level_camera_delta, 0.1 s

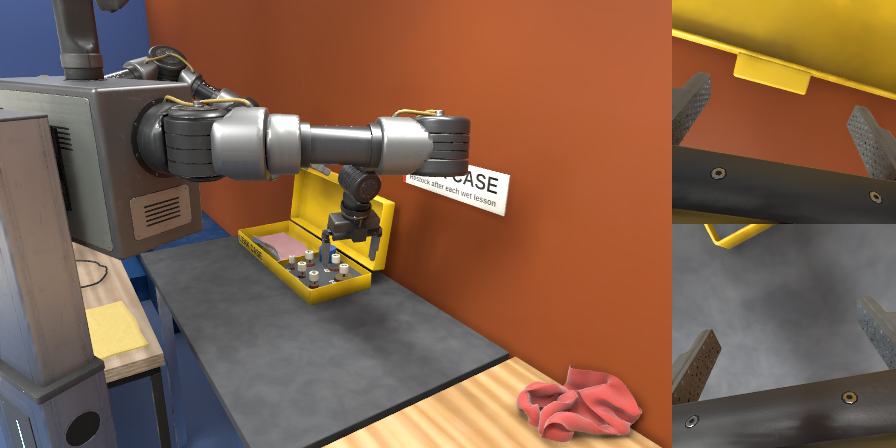R 36 462 1041, -8 97 23, 94 0 34, 110. L -59 332 1418, 72 53 46, -56 5 83, 110. Base. Camera 1427, 0 34 94, 100 -1 0

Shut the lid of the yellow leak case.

R509499490500501500500 L511494497506504500500
